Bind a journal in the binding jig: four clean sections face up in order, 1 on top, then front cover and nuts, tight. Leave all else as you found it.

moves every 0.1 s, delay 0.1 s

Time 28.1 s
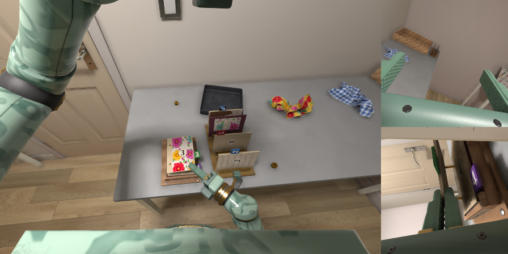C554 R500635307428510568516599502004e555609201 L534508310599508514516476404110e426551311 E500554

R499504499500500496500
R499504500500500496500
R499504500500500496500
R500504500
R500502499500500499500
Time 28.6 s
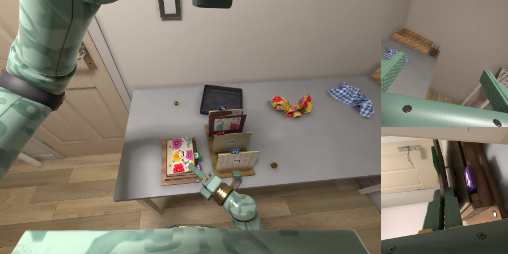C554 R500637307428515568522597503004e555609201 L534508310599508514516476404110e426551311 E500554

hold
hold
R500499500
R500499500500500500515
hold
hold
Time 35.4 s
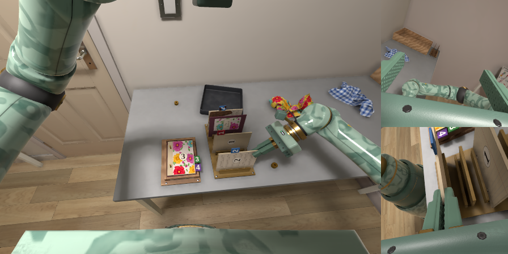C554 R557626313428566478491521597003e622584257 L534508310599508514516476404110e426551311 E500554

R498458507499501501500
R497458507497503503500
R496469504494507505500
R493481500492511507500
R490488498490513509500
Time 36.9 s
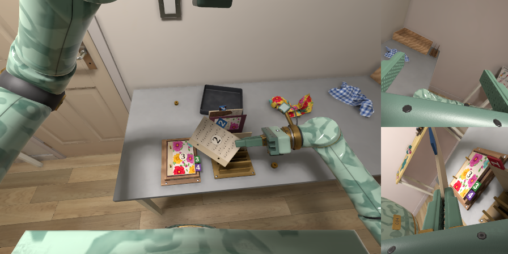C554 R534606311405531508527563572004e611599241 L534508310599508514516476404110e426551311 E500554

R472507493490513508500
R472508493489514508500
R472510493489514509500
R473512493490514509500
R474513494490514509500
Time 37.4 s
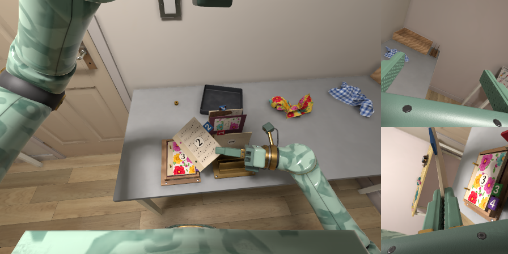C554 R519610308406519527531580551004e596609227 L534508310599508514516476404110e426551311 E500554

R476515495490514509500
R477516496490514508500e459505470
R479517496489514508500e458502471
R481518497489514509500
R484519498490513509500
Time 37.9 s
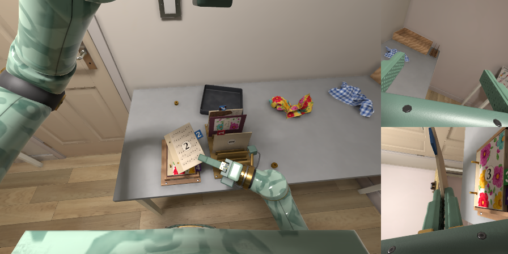C554 R507618306413512548528592527004e576612211 L534508310599508514516476404110e426551311 E500554

R486522499490514508500
R489523500490514508500
R492523501491512507500
R496520502493509505500
R498514502496505503500
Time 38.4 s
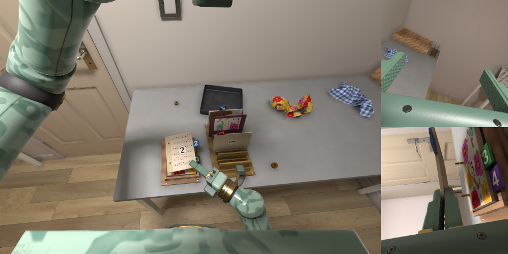C554 R500629306425510565518598506004e558610201 L534508310599508514516476404110e426551311 E500554

R499508501498503502500
Re503500501
R500501500e508501501
R501500500500500500500e508501502
Re504501500
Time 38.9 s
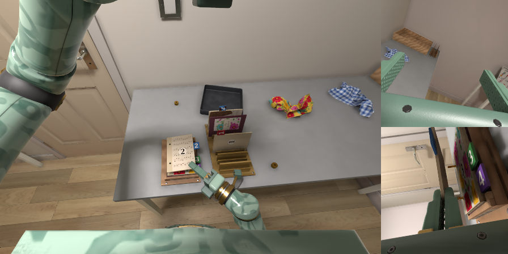C554 R500632307427510568516599502004e556609201 L534508310599508514516476404110e426551311 E500554

hold
hold
hold
R499501499
R498502499501501501500
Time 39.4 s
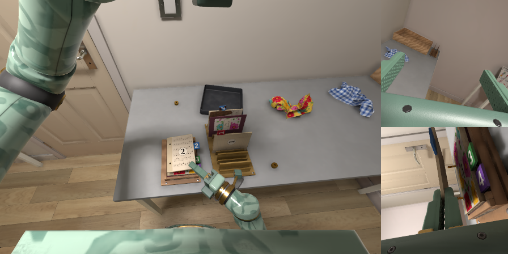C554 R500632307427510568516599502004e557609201 L534508310599508515516476404110e426551311 E500554

R499503499
R500503499500500500500
R500502500
R500502500
R500504500500500498500
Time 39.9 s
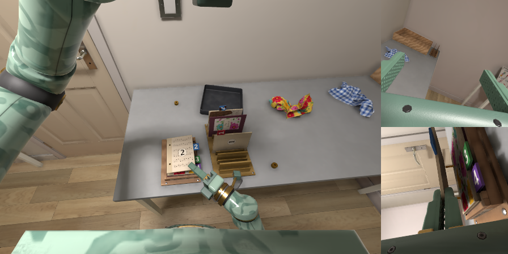C554 R500634306427510568515599502004e556609201 L534508310599508514516476404110e426551311 E500554

R500505500500500496500
R499505499501500495500
R499504499501500496500
R500503499
R500501500
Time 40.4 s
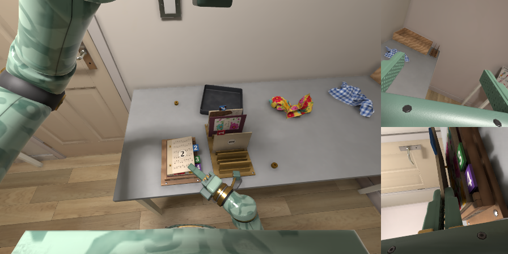C554 R499636306428514568521598503004e557609201 L534508310599508514516476404110e426551311 E500554

hold
hold
R500499500500500500512
hold
hold
hold
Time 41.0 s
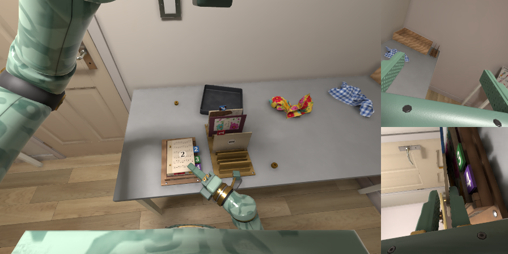C554 R499636306428514568521598503016e557610201 L534508310599508514516476404110e426551311 E500554

R501500499
R504500495
R509500491
R514499486
R517498484501500499510
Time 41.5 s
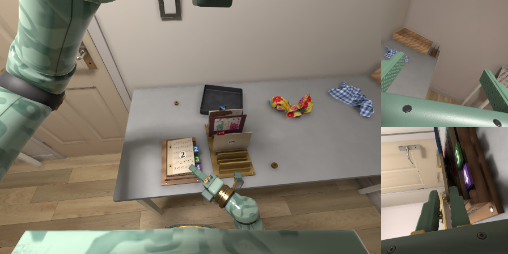C554 R501637305428514568522598503016e558609200 L534508310599508514516476404110e426551311 E500554

R513495488502497498500
R506490494504493496500
R504485499507489494500
R506482500509486493500
R510480502510485492500
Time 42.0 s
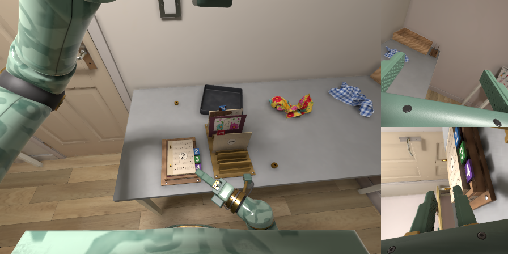C554 R507633300423514562527596511026e567608198 L534508310599508514516476404110e426551311 E500554

R514481505511485492500
R518481509511485492500
R520482511510486492500
R523483513510486491500
R526484515510485492500
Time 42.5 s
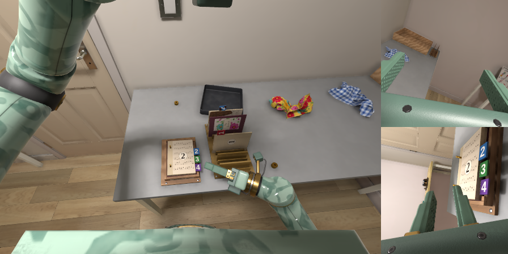C554 R515624303411517543534587536026e587609211 L534508310599508515516476404110e426551311 E500554

R527486517510485492500
R528487518510485492500e529490538
R530487519511485492500
R531489519510485492500
R531491520510486491500
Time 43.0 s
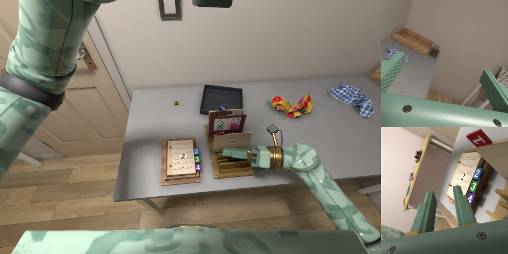C554 R529617312406525522534573560026e605604231 L534508310599508515516476404110e426551311 E500554

R531492520510486491500
R530493520510486492500
R530494520510485492500
R528496519510485492500
R528497519511486491500
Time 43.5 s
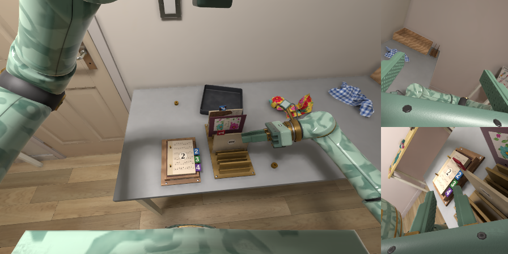C554 R546614322407538502525556579026e616593251 L534508310599508515516476404110e426551311 E500554

R525499517511486491500
R523501516510486491500
R520503514510486492500
R517505513510485492500
R513508510510485491500
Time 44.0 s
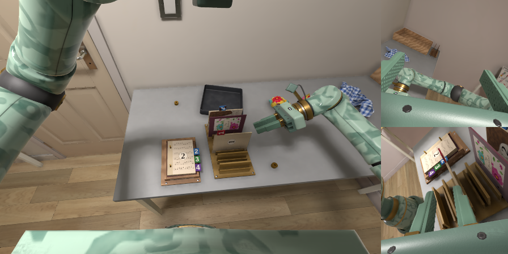C554 R559614331416552487509537592026e618582267 L534508310599508515516476404110e426551311 E500554

R510510508510486491500
R505511505508489493500
R501510502506492495500
R500507501504496497500
hold
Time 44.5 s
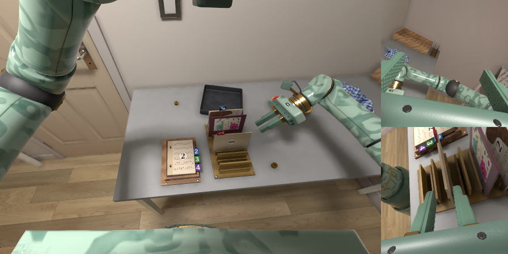C554 R564619335428565478491523597026e616577276 L534508310599508515516476404110e426551311 E500554

hold
hold
hold
R491509497
R483517494
R480519493
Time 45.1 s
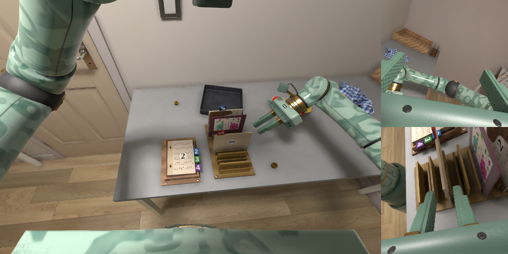C554 R562622335428566478490521597026e616578276 L534508310599508514516476404110e426551311 E500554

R483514495500500499496
R488511496
R492507497500500500496
hold
R498500499500500500496
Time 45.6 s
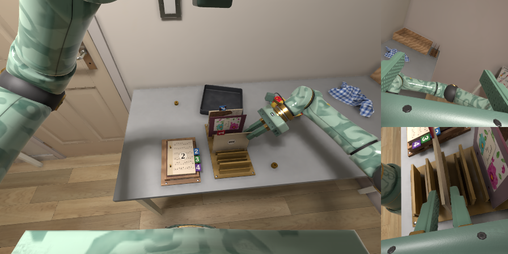C554 R555629333429567478490522597018e613583275 L534508310599508514516476404110e426551311 E500554

hold
R500500500500500500496
hold
R500499499500500500497
R500499499
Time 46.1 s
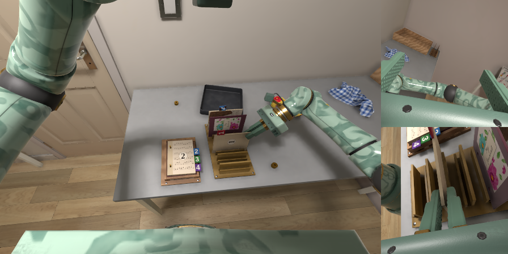C554 R555629333429567478490522597004e613583275 L534508310599508514516476404110e426551311 E500554

R500499500500501500497
hold
R500493501e499501500
R500481503501500500506
R499468506500500500500
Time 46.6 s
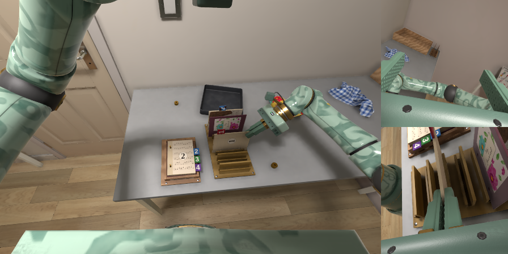C554 R555627333429567478491522597003e613583275 L534508310599508514516476404110e426551311 E500554

R499457508499501501500
R497458507497503503500
R496468503494507505500
R493481498492511508500
R491488495490513509500
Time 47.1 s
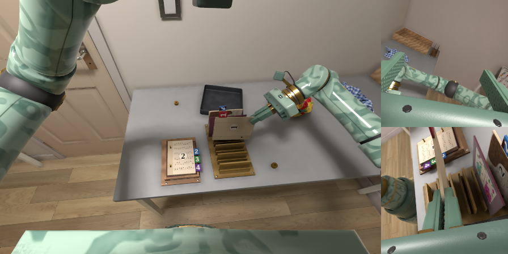C554 R554609336424563480497527596004e615578277 L534508310599508514516476404110e426551311 E500554

R488492493490514509500
R485493491490514509500e497521481
R482495489490514509500
R480497487489513509500
R478498486489513509500
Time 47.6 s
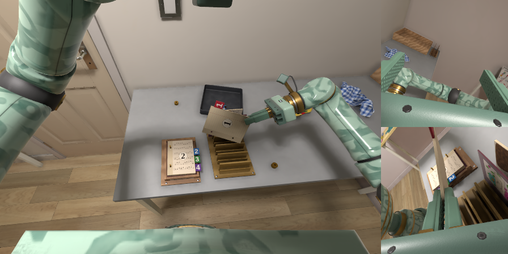C554 R546605332412547492515545588004e614587268 L534508310599508514516476404110e426551311 E500554

R476500485490514509500
R474502484490514509500
R474503483490513509500
R474504483489513509500e480524468
R473506483489514509500
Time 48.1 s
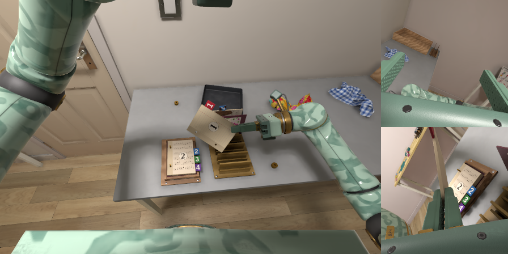C554 R533606324405532508527563573004e609599254 L534508310599508514516476404110e426551311 E500554

R473508483490514509500
R473509483490514508500
R473510483489514509500
R474511484490514509500
R475513485490513509500
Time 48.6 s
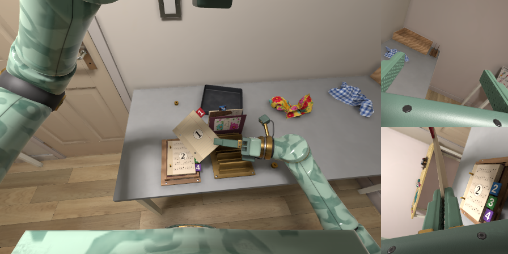C554 R518610315406519528531580551004e596609235 L534508310599508514516476404110e426551311 E500554

R476514486490513508500
R478516487490514508500e462506461
R480517488490514509500e459502462
R481518489490514509500
R484519491490513508500
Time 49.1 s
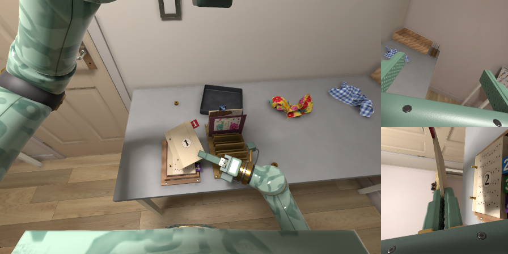C554 R507618309413511548527592528004e577613215 L534508310599508514516476404110e426551311 E500554

R487522494489514508500
R489524496489514509500
R492523498491512508500
R495520499494509505500
R498514500496505503500
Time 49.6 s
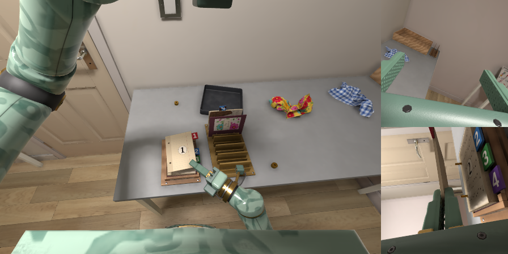C554 R500629307425509565517598506004e559610202 L534508310599508514516476404110e426551311 E500554

R499508500498503502500
R500503500499502501500
R500501500
hold
hold
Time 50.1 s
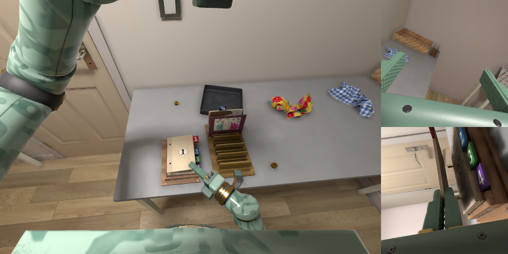C554 R500632307428510568515599502004e555609201 L534508310599508514516476404110e426551311 E500554

hold
R500500500
R499502500500499500500
R499503500
R500503500
R500502500
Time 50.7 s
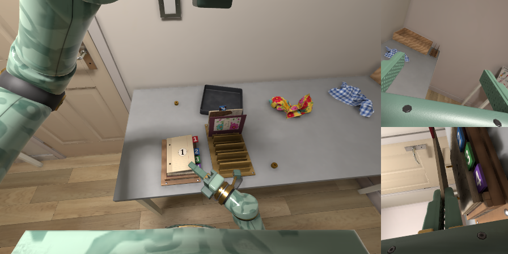C554 R500633307427510567515599502004e556610201 L534508310599508514516476404110e426551311 E500554

R500503499501500499500
R499504499501500496500
R499505499500500494500
R500503500500500495500
hold
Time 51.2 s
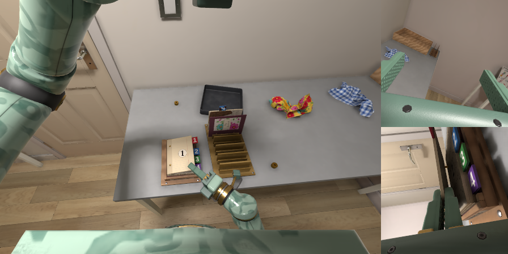C554 R499636307428514568521598502004e556610201 L534508310599508514516476404110e426551311 E500554

R500499500
hold
R500499500500500500512
hold
hold
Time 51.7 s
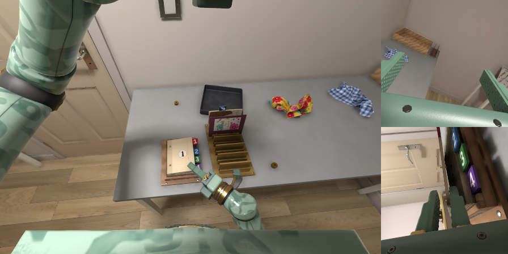C554 R500635307428515567522598503016e556610201 L534508310599508514516476404110e426551311 E500554

hold
R501500499
R504500495
R509499491
R515499486
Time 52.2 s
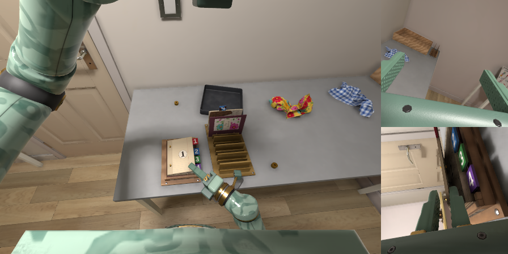C554 R501636306428515567522598502016e557609201 L534508310599508514516476404110e426551311 E500554

R517499484501500500510
R512497488503497498500
R506495495505493496500
R504491501507489494500
R506489503509487493500
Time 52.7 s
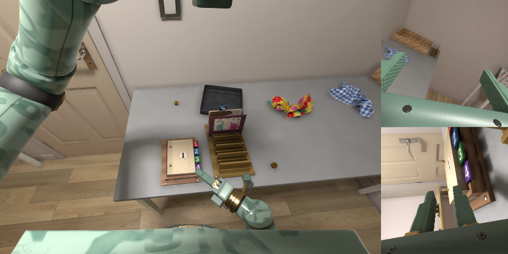C554 R507634300424514563525596509026e564607197 L534508310599508514516476404110e426551311 E500554

R510487506510486492500
R513487510510485491500e533507529
R517487514510485491500
R520487518510485492500
R522486520510485492500
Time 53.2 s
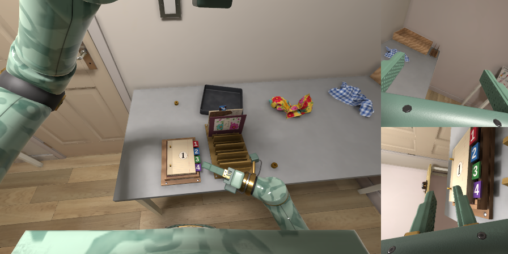C554 R513628305412518545534588533026e581611210 L534508310599508515516476404110e426551311 E500554

R524487523510485492500
R526487525511485492500
R527487527511486492500
R529487528510486492500
R530488529510486492500
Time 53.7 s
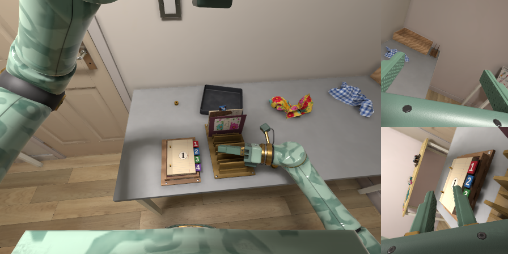C554 R527622318406525524534574558026e598608233 L534508310599508515516476404110e426551311 E500554

R530489530510485492500
R530490531510485491500
R530491531510486491500
R529492530511486491500
R527493528511486492500
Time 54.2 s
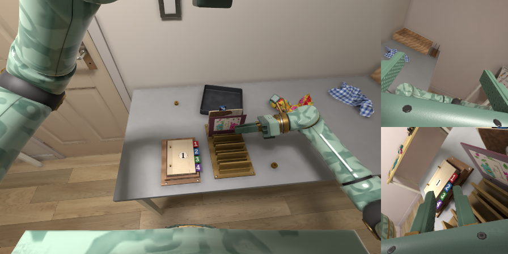C554 R543617334407537504526557577026e609597259 L534508310599508515516476404110e426551311 E500554

R526494528511486492500
R524496526510486491500
R523497525510486491500
R520499522511486491500
R517500520511486491500
